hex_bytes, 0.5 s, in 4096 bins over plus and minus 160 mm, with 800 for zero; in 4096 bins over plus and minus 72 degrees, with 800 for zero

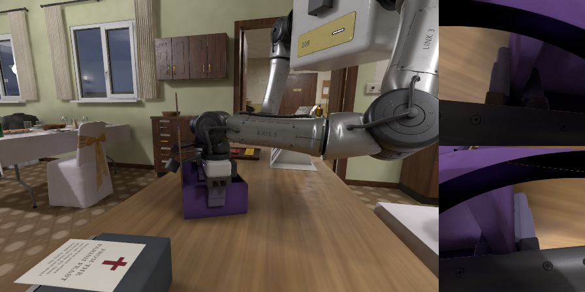R -54 236 697, -1 100 -1, -19 0 98, 9. L -9 217 466, 0 100 0, -19 0 98, 8. Base. Camera 262, 0 18 98, 100 0 0

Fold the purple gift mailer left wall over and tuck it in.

800800800800800800EAF7F980692C7FE804802EA9800800800
